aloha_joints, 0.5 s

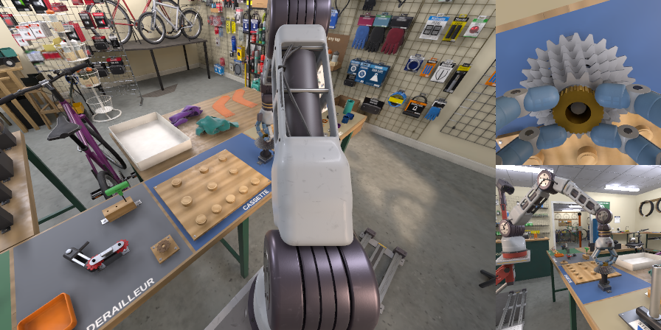R joints 44 49 81 0 50 150, 696 -459 123, -1 0 -100, -97 24 0, 26, tips 18 -22 130, 18 21 130, -18 17 130, -18 -18 130. Torso joints 515. Base. Camera 212 132 631, 54 -52 -67, -70 -72 0
[0.767, 0.849, 1.413, -0.009, 0.880, 2.624, 0.21, 0.018, -0.022, 0.130, 0.018, 0.021, 0.130, -0.018, 0.017, 0.130, -0.018, -0.018, 0.130, 0.515, 0.000, 0.000, 0.000]

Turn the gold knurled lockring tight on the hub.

[0.768, 0.852, 1.408, -0.003, 0.883, 2.785, 0.09, 0.018, -0.007, 0.122, 0.018, -0.004, 0.115, -0.018, -0.003, 0.117, -0.018, 0.004, 0.114, 0.515, 0.000, 0.000, 0.000]
